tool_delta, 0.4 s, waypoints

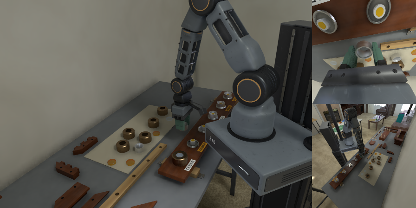R 80 576 938, 0 100 0, -51 0 -86, 41. Base. Camera 1474, -3 45 89, 100 6 0

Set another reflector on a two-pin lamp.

R500500500500500500496 B451500500
